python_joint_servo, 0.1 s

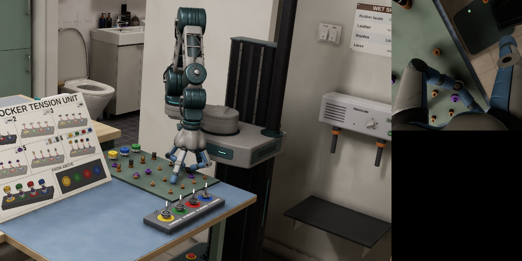R joints 68 -114 18 131 1 30 -58, 329 57 8, 2 0 -100, -25 97 0, 17, tips 0 -17 127, 116 0 145, 0 18 128, -117 0 144. Torso joints 586. Base. Camera 1753 1059 722, -78 -54 -31, -59 80 9
arm.servo_j([1.192, -1.997, 0.306, 2.294, 0.012, 0.526, -1.021])
arm.gripper.move(0.017)
arm.move_thumb(0.000, -0.017, 0.127)
arm.move_index(0.116, 0.000, 0.145)
arm.move_middle(0.000, 0.018, 0.128)
arm.move_ring(-0.117, 0.000, 0.144)
torso.move(0.586)
base.move(0.000, 0.000, 0.000)

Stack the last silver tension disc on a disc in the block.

arm.servo_j([1.188, -1.995, 0.274, 2.291, 0.010, 0.564, -1.019])
arm.gripper.move(0.002)
arm.move_thumb(0.000, -0.016, 0.126)
arm.move_index(0.112, 0.000, 0.147)
arm.move_middle(0.000, 0.015, 0.126)
arm.move_ring(-0.113, 0.000, 0.146)
